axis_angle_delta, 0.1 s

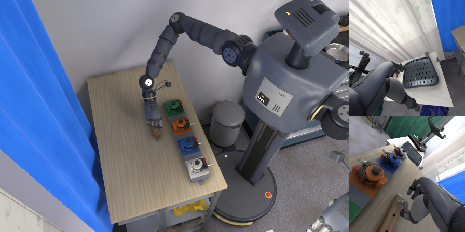R 389 -376 77, 10 4 -99, 34 94 7, 10, tips 18 29 106, 17 65 108, 7 43 74, -10 40 66, -22 39 59. L 379 360 407, 0 0 -100, -100 0 0, 96, tips 15 12 123, 21 -106 124, 4 -106 125, -13 -107 122, -28 -104 102. Base. Camera 809 235 1199, -38 -43 -82, -75 66 0

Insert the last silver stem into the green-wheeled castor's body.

right position: 1.0 0.0 -1.4; rotation: -0.11 0.91 -0.41 7.4; gripper: 1.1; thumb: 0.0 0.1 0.0; index: 0.0 0.0 0.0; middle: 0.0 0.0 0.0; ring: 0.0 0.0 0.0; little: 0.0 0.0 0.0
left position: 0.0 0.0 0.0
base: 0.0 0.0 0.0
